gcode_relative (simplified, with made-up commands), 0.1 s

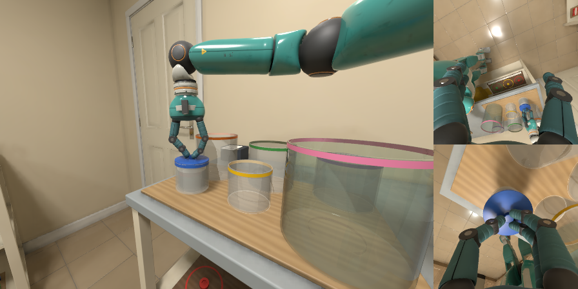R 539 -213 994, -2 -2 -100, -51 -86 3, 5, tips 0 -9 144, 12 14 146, -12 12 146. L 388 268 1271, 1 0 -100, 100 -8 1, 126, tips 0 75 145, 12 -74 147, -12 -74 147. Base. Head -35 10. Camera 184 -53 1085, 81 -56 -18, -57 -82 0

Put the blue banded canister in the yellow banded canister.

T1 G91 G1 X-4.4 Y-4.5 Z19.6 A0.0 B0.0 C0.0 S0.0
